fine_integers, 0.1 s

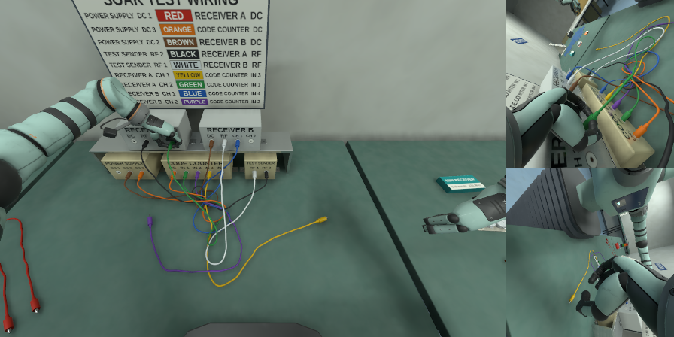R 331 -353 199, 32 12 -94, -34 94 0, 8, tips 14 25 90, 15 54 91, 5 36 63. L 616 254 151, 12 0 -99, -1 100 0, 1, tips 15 -29 90, 16 -47 92, 5 -38 53. Base. Head 0 39. Camera 150 -1 554, 68 0 -73, 0 -100 0
33055,-35341,19866,-4749,27566,882,817,1421,2461,9010,1474,5430,9140,524,3645,6283,61576,25441,15100,-136,30167,-6,123,1507,-2860,8996,1568,-4727,9215,547,-3760,5284,0,0,0,4,6806

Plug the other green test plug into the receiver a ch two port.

33102,-35326,19854,-4751,27569,884,823,1422,2391,9060,1473,5432,9111,522,3641,6287,62130,25473,15073,258,29826,-22,0,1773,-4836,7797,2004,-2822,7747,546,-3710,5346,15,0,0,7,6805
